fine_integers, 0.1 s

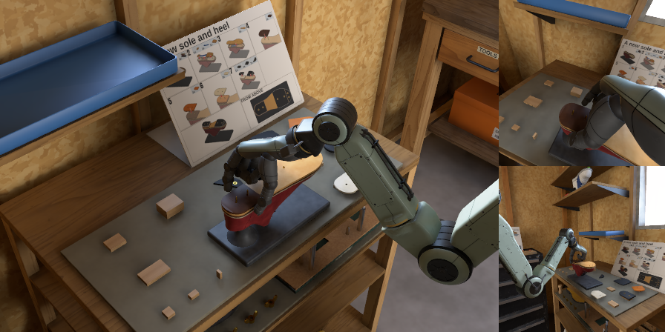R 626 143 943, 8 39 -92, 98 -18 1, 46, tips 19 12 149, 20 101 150, 8 52 89, -13 48 79. Camera 99 874 1808, 43 -62 -66, -82 -58 1
62558,14307,94312,-21895,-18252,-4678,4593,1929,1156,14871,1958,10091,14985,810,5226,8884,-1342,4831,7888

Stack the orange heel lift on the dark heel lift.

62563,14308,95002,-21896,-18252,-4678,4589,1915,1171,14873,1964,10074,14985,811,5221,8922,-1342,4831,7988
